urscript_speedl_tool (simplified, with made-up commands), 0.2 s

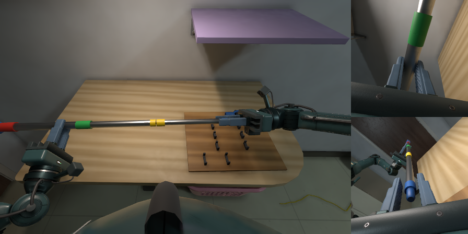R 137 351 327, -100 1 -4, -3 56 83, 28. L -323 350 303, -6 -18 98, -2 98 18, 21. Base. Head -3 46. Camera 529, 0 72 70, 100 0 0

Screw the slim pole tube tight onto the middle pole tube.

right: speedl(in_tool([-0.001, 0.001, 0.004, 0.01, 0.01, -2.16]), a=5)
right: rq_move(190)
left: speedl(in_tool([0.000, 0.000, 0.000, 0.00, 0.00, 0.00]), a=5)
left: rq_move(254)
set_base([0.000, 0.000, 0.00])
set_head([0.00, 0.00])
